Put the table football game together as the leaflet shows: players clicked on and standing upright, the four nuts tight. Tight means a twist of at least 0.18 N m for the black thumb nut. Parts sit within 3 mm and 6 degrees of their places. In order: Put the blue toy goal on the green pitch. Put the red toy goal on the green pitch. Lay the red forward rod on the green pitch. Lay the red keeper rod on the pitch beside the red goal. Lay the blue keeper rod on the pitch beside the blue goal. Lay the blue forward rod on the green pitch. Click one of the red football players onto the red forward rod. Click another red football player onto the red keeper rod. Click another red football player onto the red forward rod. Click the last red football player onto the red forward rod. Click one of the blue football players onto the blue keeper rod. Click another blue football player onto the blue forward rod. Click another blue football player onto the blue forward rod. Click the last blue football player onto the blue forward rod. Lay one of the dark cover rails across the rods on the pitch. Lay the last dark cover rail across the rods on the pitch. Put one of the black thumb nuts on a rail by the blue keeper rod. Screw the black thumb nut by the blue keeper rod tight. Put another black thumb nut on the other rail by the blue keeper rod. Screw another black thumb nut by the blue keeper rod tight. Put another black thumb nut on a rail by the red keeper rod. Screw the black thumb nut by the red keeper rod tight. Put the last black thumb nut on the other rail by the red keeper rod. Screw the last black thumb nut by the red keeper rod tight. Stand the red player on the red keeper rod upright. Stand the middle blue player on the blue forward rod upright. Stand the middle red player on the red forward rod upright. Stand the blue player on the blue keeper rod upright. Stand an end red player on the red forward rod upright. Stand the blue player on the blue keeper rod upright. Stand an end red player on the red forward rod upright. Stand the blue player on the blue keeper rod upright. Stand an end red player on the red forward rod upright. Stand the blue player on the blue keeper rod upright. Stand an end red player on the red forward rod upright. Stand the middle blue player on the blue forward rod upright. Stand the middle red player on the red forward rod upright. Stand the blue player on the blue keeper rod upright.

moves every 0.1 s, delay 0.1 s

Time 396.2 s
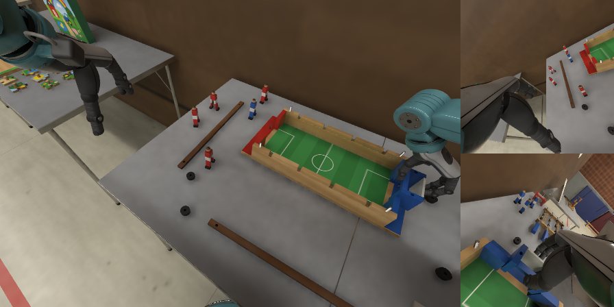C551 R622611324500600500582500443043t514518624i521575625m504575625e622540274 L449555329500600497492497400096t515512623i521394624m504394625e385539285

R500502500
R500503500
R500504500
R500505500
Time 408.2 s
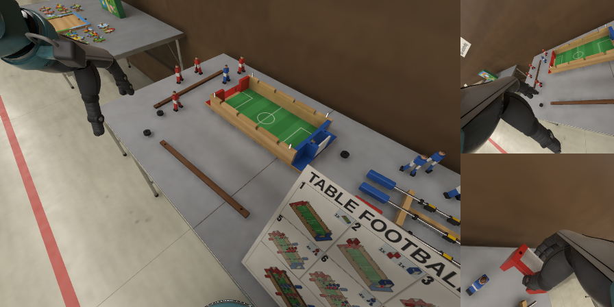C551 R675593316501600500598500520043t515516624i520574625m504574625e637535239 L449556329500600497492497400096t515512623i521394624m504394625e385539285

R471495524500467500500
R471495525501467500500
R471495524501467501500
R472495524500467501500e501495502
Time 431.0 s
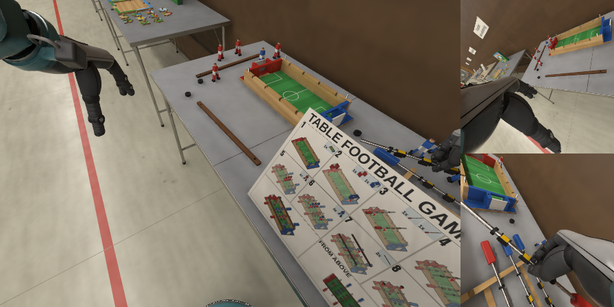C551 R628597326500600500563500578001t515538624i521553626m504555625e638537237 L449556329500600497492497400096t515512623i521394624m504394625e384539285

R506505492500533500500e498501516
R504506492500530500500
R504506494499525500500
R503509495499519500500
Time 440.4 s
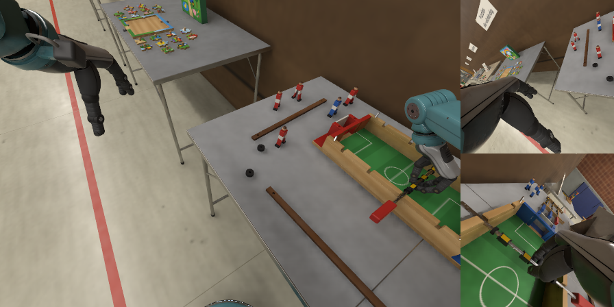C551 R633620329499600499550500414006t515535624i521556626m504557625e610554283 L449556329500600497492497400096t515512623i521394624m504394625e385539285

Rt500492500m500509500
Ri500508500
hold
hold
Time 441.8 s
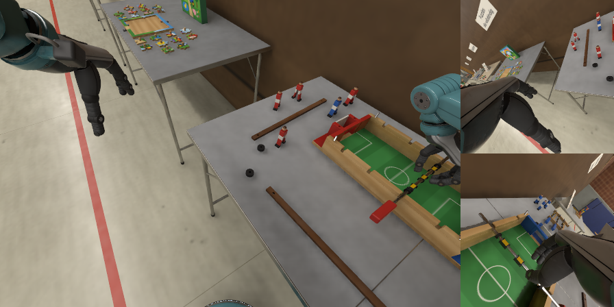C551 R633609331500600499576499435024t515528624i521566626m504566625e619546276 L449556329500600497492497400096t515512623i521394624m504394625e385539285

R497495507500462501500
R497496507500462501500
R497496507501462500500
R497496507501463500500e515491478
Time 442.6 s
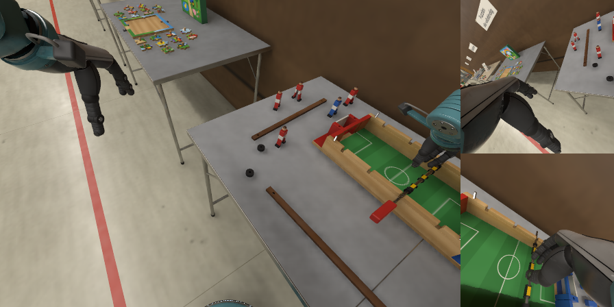C551 R630604337500600499591500542024t515528624i521566626m504566625e631541259 L449556329500600497492497400096t515512623i521394624m504394625e385539285

R498498503500482500500
R499499503500489501500
hold
R500500500500499500500
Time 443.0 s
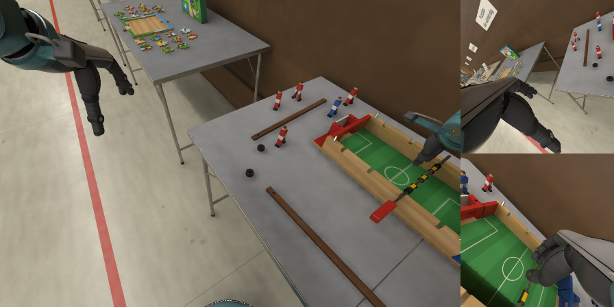C551 R629604338500600499581500558024t515528624i521566626m504566625e633540255 L449556329500600497492497400096t515512623i521394624m504394625e385539285

hold
hold
B498499500
B494496500
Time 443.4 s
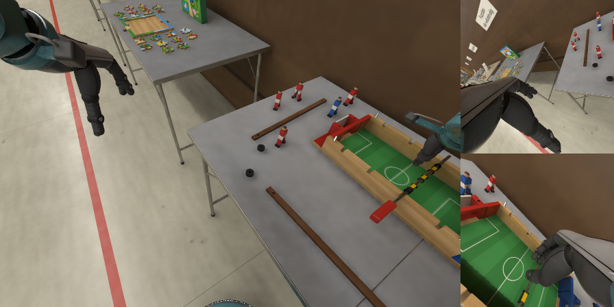C551 R629604338500600499581500559024t515528624i521566626m504566625e633540255 L449556329500600497492497400096t515512623i521394624m504394625e385539284

B488493500
B482489500
B476485501
B471482501
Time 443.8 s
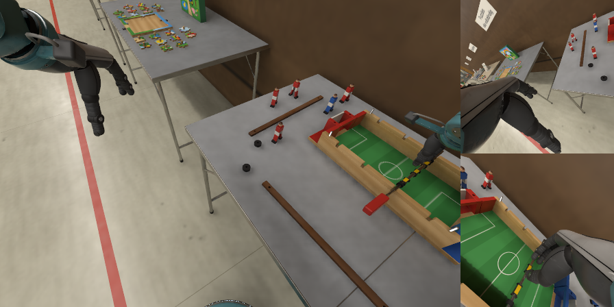C551 R629604338500600499581500558024t515528624i521566626m504566625e633540255 L449556329500600497492497400096t515512623i521394624m504394625e385539284

R501500499 B465479501
B460476500
B456473501
B453471501
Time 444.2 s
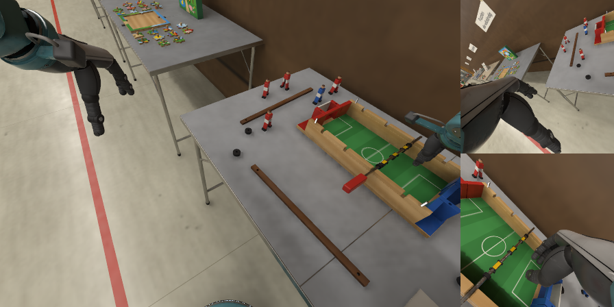C551 R629604338500600499581500558024t515528624i521566626m504566625e631540258 L449556329500600497492497400096t515512623i521394624m504394625e383539287

B449469501
B446467501
B443465501
B442464501
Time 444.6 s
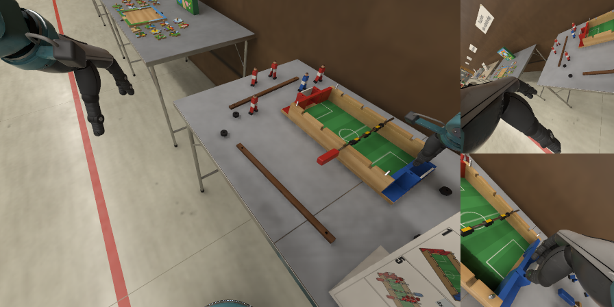C551 R629604338500600499581500558024t515528624i521566626m504566625e633540255 L449556329500600497492497400096t515512623i521394624m504394625e385539285

B441464501
B440464501
B440464501
B441464501
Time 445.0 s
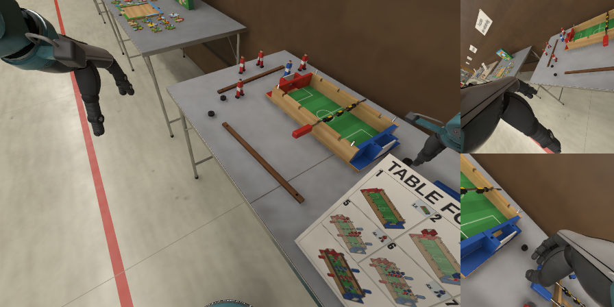C551 R629604338500600499581500558024t515528624i521566626m504566625e631540259 L449556329500600497492497400096t515512623i521394624m504394625e383539288

B443465501
B445466501
B447468501
B450470501
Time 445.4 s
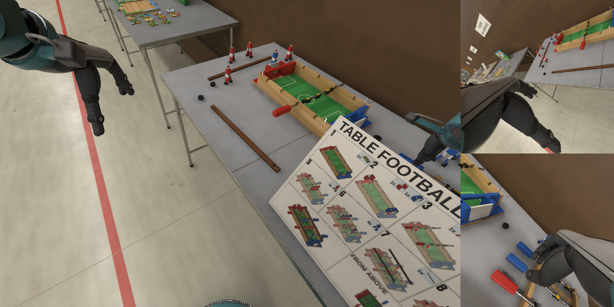C551 R629604338500600499581500558024t515528624i521566626m504566625e633540255 L449556329500600497492497400096t515512623i521394624m504394625e384539285

B454472501
B458474501
B463477501
B468480501
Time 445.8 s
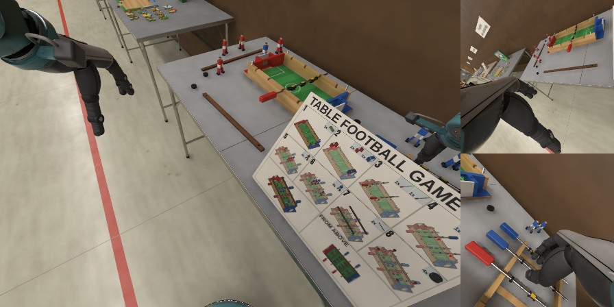C551 R629604338500600500581500558024t515528624i521566626m504566625e632540257 L449556329500600497492497400096t515512623i521394624m504394625e383539287

B474484500
B479488500
B485491500
B491494500
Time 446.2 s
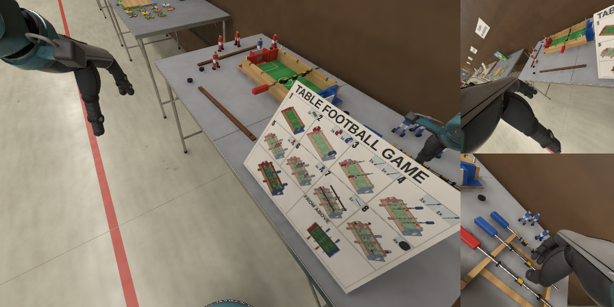C551 R629604338500600500581500558024t515528624i521566626m504566625e632540256 L449556329500600497492497400096t515512623i521394624m504394625e384539285

hold
hold
hold
hold
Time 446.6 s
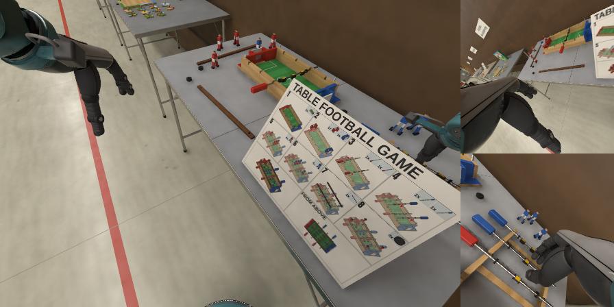C551 R629604338500600499581500558024t515528624i521566626m504566625e633540255 L449556329500600497492497400096t515512623i521394624m504394625e385539285

hold
hold
hold
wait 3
R499511501t500502500i500498499
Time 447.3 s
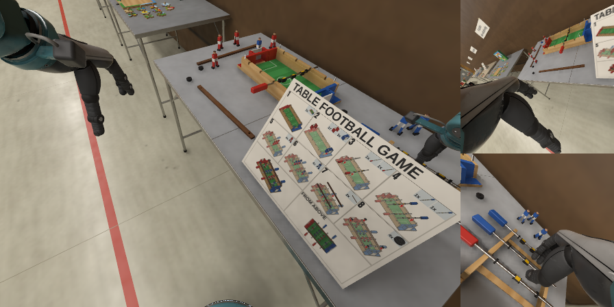C551 R629604338500600499581500558024t515528624i521566626m504566625e633540255 L449556329500600497492497400096t515512623i521394624m504394625e385539285

R498523503t501506499i500495499m500499500
R497534505t500501500i500499500m501500500
R496540506t500503500i500498500m500499500
R497540505t500503499i500498499m500498499
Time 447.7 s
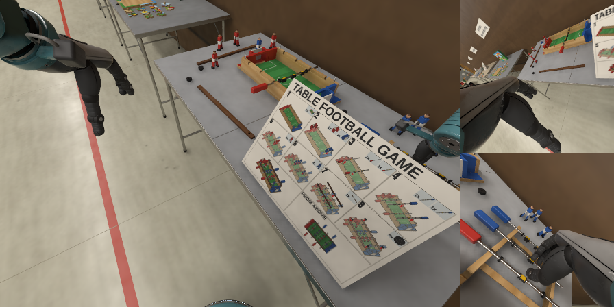C551 R628615339500600499581500558019t515531624i521564625m505566625e630545259 L449556329500600497492497400096t515512623i521394624m504394625e385539285

R498536503501500500500t500499500i500501500m500498500
R499528501t500498501i500501501
R500519500
R500510500
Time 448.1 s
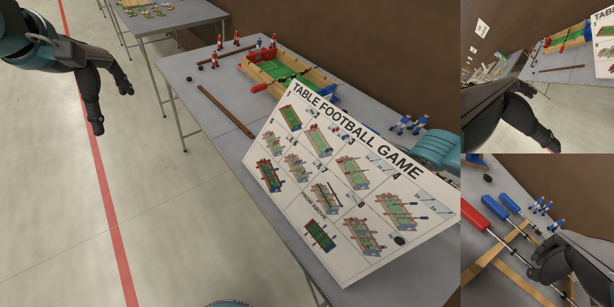C551 R627629341500600500581500558019t515530624i521564626m504564625e628551262 L449556329500600497492497400096t515512623i521394624m504394625e385539285

hold
hold
hold
Rt500506500i500494500m500496501
hold
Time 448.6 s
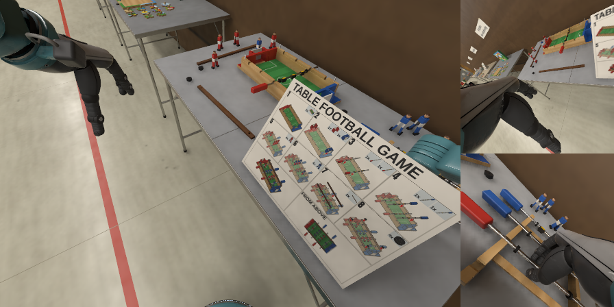C551 R627630341500600500581500558014t515533625i521561626m504562626e628551262 L449556329500600497492497400096t515512623i521394624m504394625e385539285

Rt500506500i500493500m500495500
Rt500505499i500493499m500494499
Rt500505500i500493500m500494500
Rt500505500i500498500m500495500
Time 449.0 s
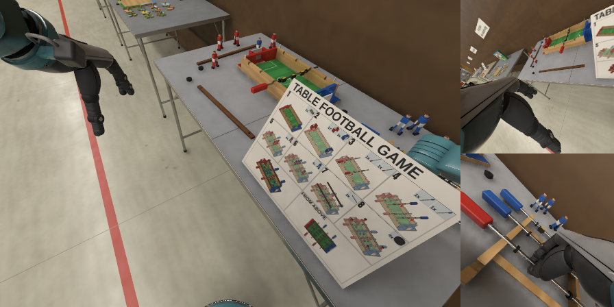C551 R627630341500600500581500558004t515537625i521555626m504556626e628551262 L449556329500600497492497400096t515512623i521394624m504394625e385539285

Rt500501499i500497498m500499499
Rt500505498i499493497
Rt501506497m500499498
Rt501507498m500498499
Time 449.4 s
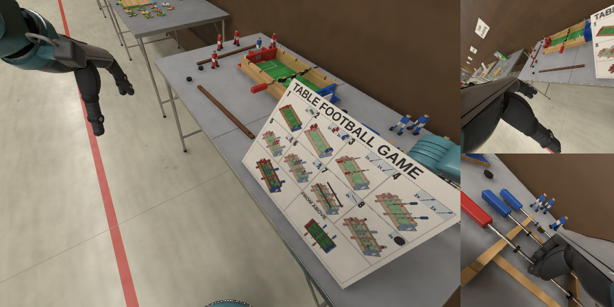C551 R627630340500600500581500558002t515538624i521554626m504555625e628551262 L449556329500600497492497400096t515512623i521394624m504394625e385539285

R500492500e502493500
R499479501500499500500
R498466504500494500500
R496459507500486500500
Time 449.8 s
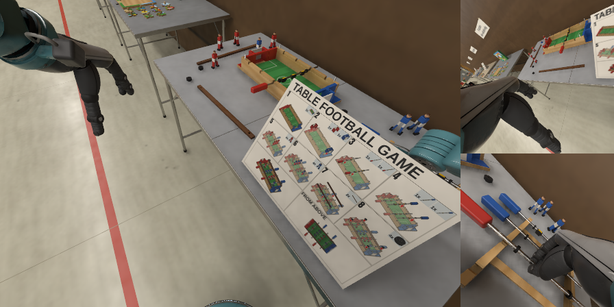C551 R627622341500600500579500561001t515538624i521553626m504555625e629547261 L449556329500600497492497400096t515512623i521394624m504394625e385539285

R495457509500479500500
R494459511500476500500
R493463511500476500500
R493466510500477500500
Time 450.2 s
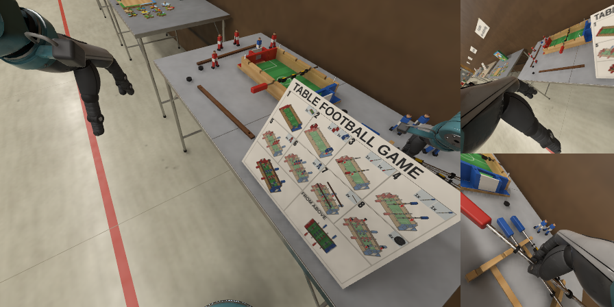C551 R624605345500600500555500583001t515538624i521553626m504555625e632541256 L449556329500600497492497400096t515512623i521394624m504394625e385539285

R495471509500481501500
R497478507500486501500
R498487504500491500500
R499494502500496500500
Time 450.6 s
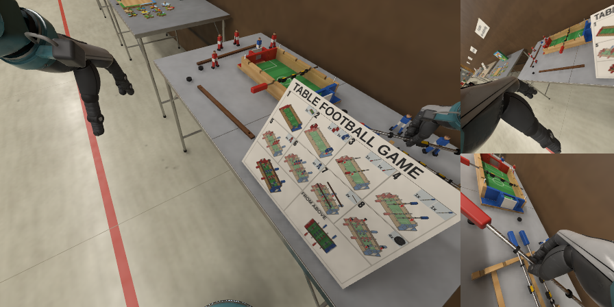C551 R623596348500600500535500594001t515538624i521553626m504555625e633538255 L449556329500600497492497400096t515512623i521394624m504394625e385539285

hold
hold
hold
B502501500
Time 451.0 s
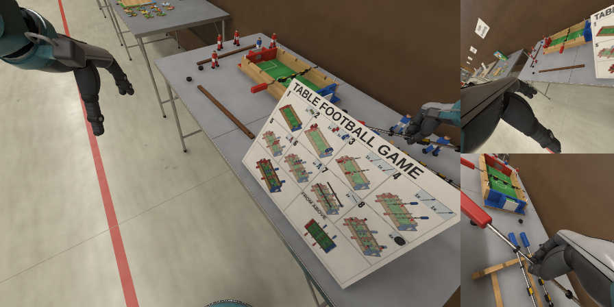C551 R623596348500600500535500594001t515538624i521553626m504555625e633538255 L449556329500600497492497400096t515512623i521394624m504394625e385539285

B506503500
B511507500
B517511500
B523515500
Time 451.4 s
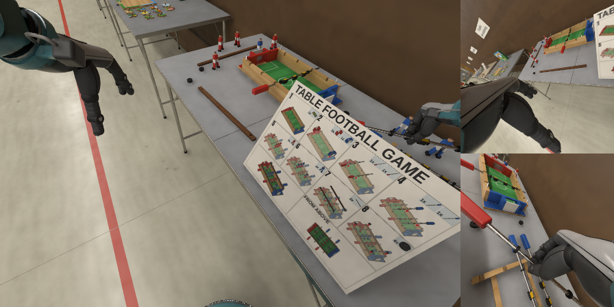C551 R623596349500600500535500594001t515538624i521553626m504555625e634538254 L449556329500600497492497400096t515512623i521394624m504394625e385539284

B528518501
B533521501
B538523501
B543526500
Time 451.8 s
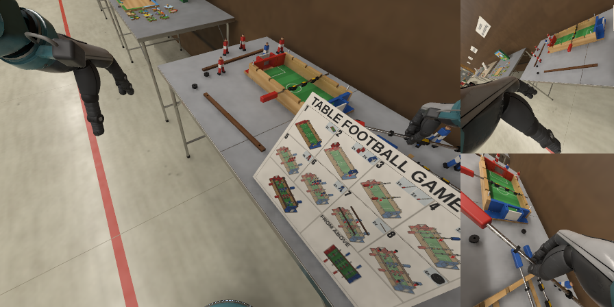C551 R623596349500600500535500594001t515538624i521553626m504555625e634538253 L449556329500600497492497400096t515512623i521394624m504394625e386539282

B546529500
B549531501
B553533501
B556535501
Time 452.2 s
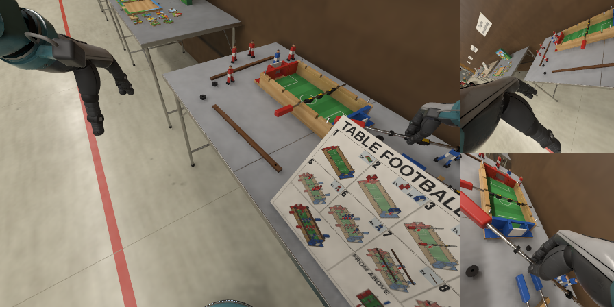C551 R623596349500600500535500594001t515538624i521553626m504555625e635538252 L449556329500600497492497400096t515512623i521394624m504394625e386539282

B557536501
B558537501
B559537500
B560537500
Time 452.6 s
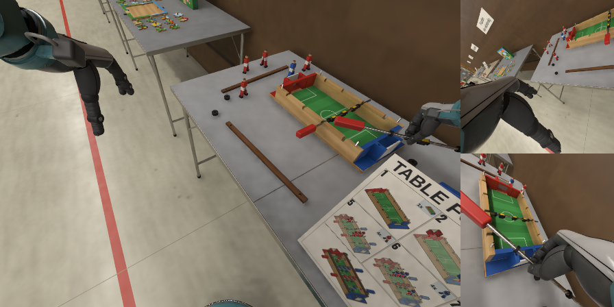C551 R623596348500600500535500594001t515538624i521553626m504555625e633538255 L449556329500600497492497400096t515512623i521394624m504394625e385539285

B560537501
B559537501
B557536501
Rt500506498m500499500 B555534501
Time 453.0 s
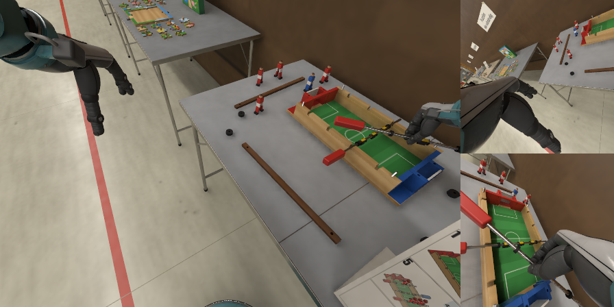C551 R623596348500600500535500594001t515538624i521553626m504555625e633538255 L449556329500600497492497400096t515512623i521394624m504394625e385539285

B552533501
B549531501
B546529501
B542526500
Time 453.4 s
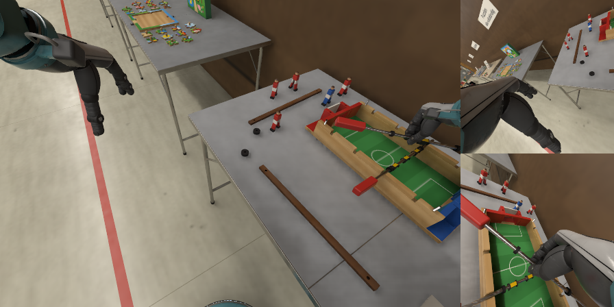C551 R623596348500600500535500594001t514538624i521553626m504556626e634538252 L449556329500600497492497400096t515512623i521394624m504394625e386539282

B537523500
B532520500
B528517501
B523514501
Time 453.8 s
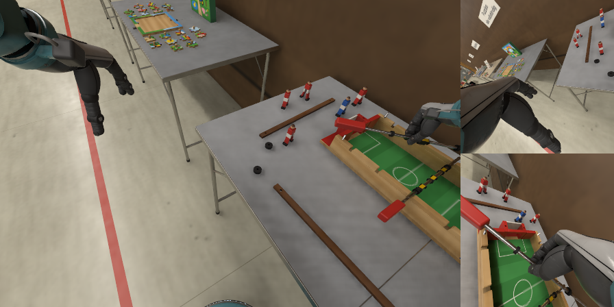C551 R623596348500600500535500594001t514539624i521553626m504556626e633538255 L449556329500600497492497400096t515512623i521394624m504394625e385539285

B517511500
B511507500
hold
hold
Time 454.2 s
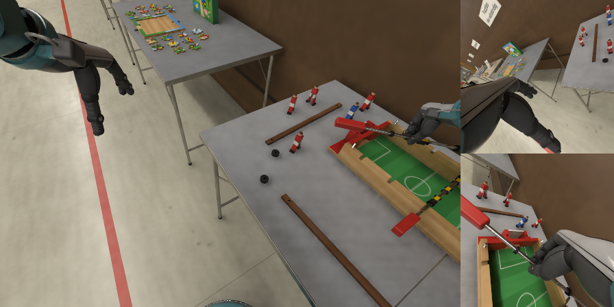C551 R623596348500600500535500594001t514539624i521553626m504556626e633538255 L449556329500600497492497400096t515512623i521394624m504394625e385539284

hold
hold
hold
R499502504500493500500
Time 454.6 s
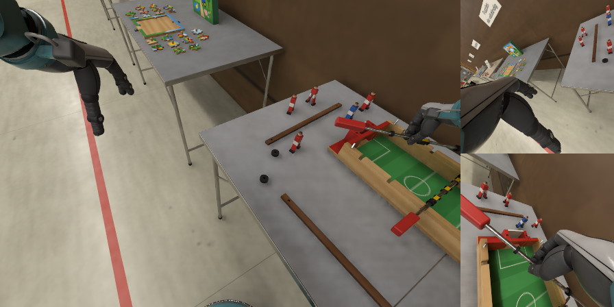C551 R623596348500600500535500594001t514539624i521553626m504556626e633538255 L449556329500600497492497400096t515512623i521394624m504394625e385539285

R498506507500484500500
R496509510500476500500
R495511513500472500500
R495511515501469500500
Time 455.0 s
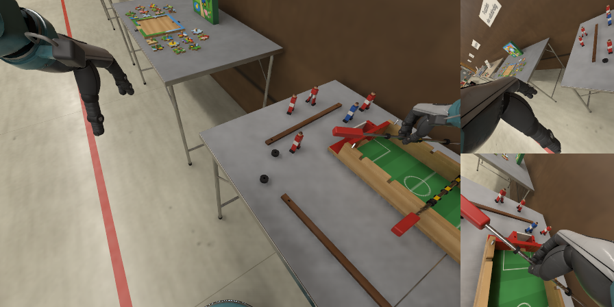C551 R621599353500600499504501600001t514539624i521553626m504556625e632540258 L449556329500600497492497400096t515512623i521394624m504394625e385539285

R496512514501469500500
R497511513501470499500
R496510512500473499500
R496508510500479500500
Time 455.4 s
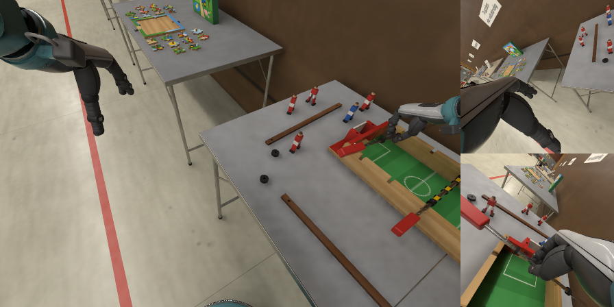C551 R619605359500600500459500591001t514539624i521553626m504556626e626545267 L449556329500600497492497400096t515512623i521394624m504394625e385539285

R497505507501485500500
R498503503501491499500
hold
R500499500500500500500
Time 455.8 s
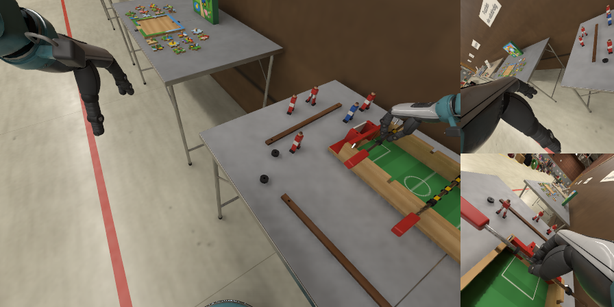C551 R618606360500600501449500586001t514539624i521553626m504556626e623547271 L449556329500600497492497400096t515512623i521394624m504394625e385539285

Rt502506499i500496499m500497499
hold
hold
hold
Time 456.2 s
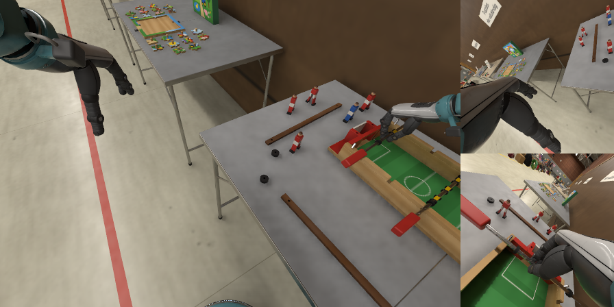C551 R619606360500600500450500586001t515538625i521554626m504555625e623547271 L449556329500600497492497400096t515512623i521394624m504394625e385539285

hold
hold
hold
R501500499
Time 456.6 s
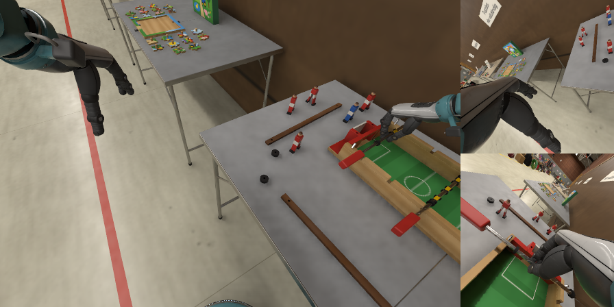C551 R619606360500600500450500586001t515538625i521554626m504554625e623547271 L449556329500600497492497400096t515512623i521394624m504394625e385539285

hold
hold
R500499500
hold
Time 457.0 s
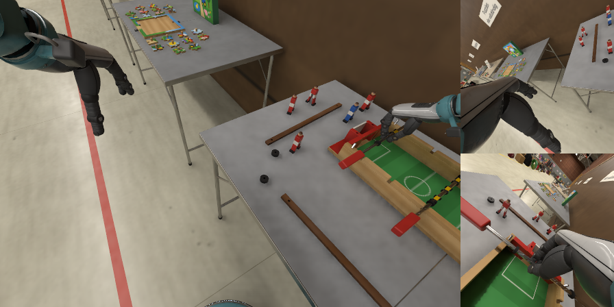C551 R619606360500600500450500586001t515538625i521554626m504554625e623547271 L449556329500600497492497400096t515512623i521394624m504394625e385539285

hold
R500508500498501501500
R501517500497501503500
R500520500498501503500
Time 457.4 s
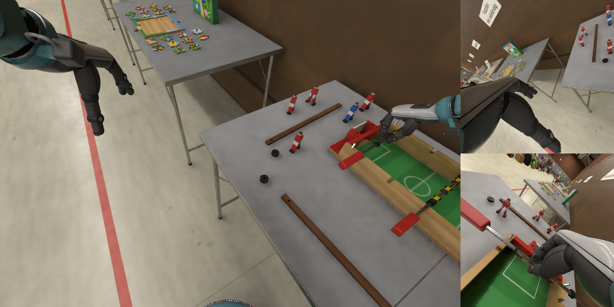C551 R619611360497600498451501587001t515538625i521554626m504554625e622549272 L449556329500600497492497400096t515512623i521394624m504394625e385539285

R500517500
R500510500
hold
R500500500
